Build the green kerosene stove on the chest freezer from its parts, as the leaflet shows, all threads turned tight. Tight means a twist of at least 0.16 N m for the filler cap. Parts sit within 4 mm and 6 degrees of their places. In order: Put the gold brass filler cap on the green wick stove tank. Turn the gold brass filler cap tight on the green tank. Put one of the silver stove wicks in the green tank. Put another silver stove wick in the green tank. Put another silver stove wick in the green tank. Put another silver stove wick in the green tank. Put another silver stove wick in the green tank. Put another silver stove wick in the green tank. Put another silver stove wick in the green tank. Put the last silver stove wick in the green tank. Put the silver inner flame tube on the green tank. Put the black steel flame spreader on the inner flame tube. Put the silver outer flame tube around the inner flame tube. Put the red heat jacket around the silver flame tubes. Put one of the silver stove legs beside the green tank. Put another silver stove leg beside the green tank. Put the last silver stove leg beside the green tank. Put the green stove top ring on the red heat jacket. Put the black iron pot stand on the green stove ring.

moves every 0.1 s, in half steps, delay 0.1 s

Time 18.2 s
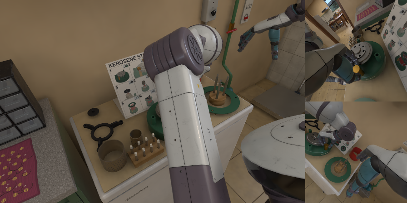C541 R614601438500600500425500566119t521486652i530630654m506630655e720593363 L540650422500600500563500577029t521468653i534418654m509418655e514558349

L500502500500522500500t500499499i500499500m500501499e474510501
L500500500500536500500t500492499i499500500m500502499e460514501
L500502498500566500500t501488498i499503499m499506499e426532504
L500502498500594500500t500488498i499505499m499506499e392554504
L500500498500610500500t500488497i500506499m500507498e388546493
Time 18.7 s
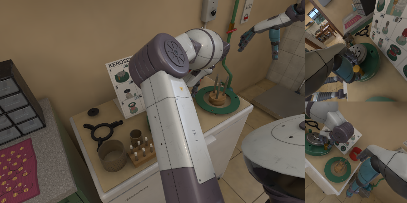C541 R614602438500600500425500566119t521486652i530630654m506630655e720593363 L540650422500600500587501549027t523466653i533418654m509419655e504561349

L498500500500612498500t499487496
L500500498500614498500
L500500498502614500500t499486497e396518457
L500500498502616498500e371556458
L498500498500614498500
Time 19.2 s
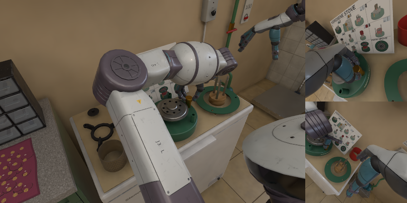C541 R614602438500600500425500566119t521486652i530630654m506630655e720593363 L540650422499600499590501456026t522466653i534420655m509419655e479568343

L498500498500614498500
L500500498502614498500
L498500498501610496500e399556439
L498500500499604496500
L498500500499596496500
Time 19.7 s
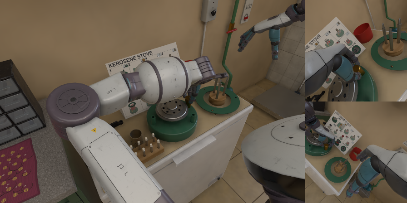C541 R614601438500600500425500566119t521486652i530630654m506630655e720593363 L540650421498600500514500401026t522466653i534420655m509419655e452582331

L498500500499588496500e445560469
L498500500499582496500
L500500500499580496500
L500500500497580496500
L498500502497580496500e494570517
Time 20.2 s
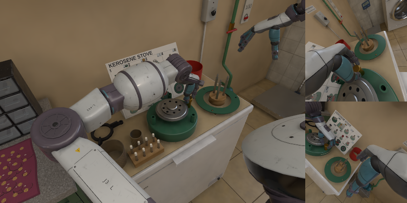C541 R614601438500600500425500566119t521486652i530630654m506630655e720592363 L540650421498600501443500418026t522466653i534420655m509419655e440596324

L500500502497582496500
L500498500498584498500e519564538
L500498502498588498500
L502498502498594500500e553548562
L502498502498590500500i498506498m499508497
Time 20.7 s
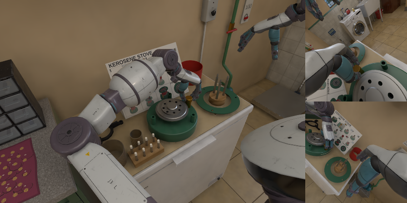C541 R614601438500600500425500566119t521486652i530630654m506630655e720593363 L539650422500600501403500476026t522466653i534419655m509419655e442613332

L502498500498560500500
L502498500
hold
Lt499490497i500505498m500506497
Lt499491498i500504499m500506498
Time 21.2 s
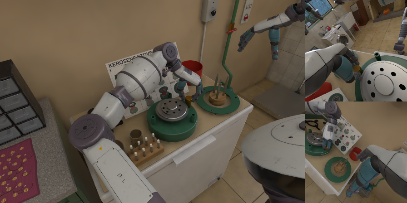C541 R614602438500600500425500566119t521486652i530630654m506630655e720592363 L539650421500600501401500511026t522466653i533419654m508420655e450619341

Lt499492498m500505498
Li499503499
L502496500
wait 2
L500496500500498500500t499493499i500503500m500504499
L500496502500494500500t500498500i500501500m500501500
L500496502500490500500t500501500i500499500m500499500
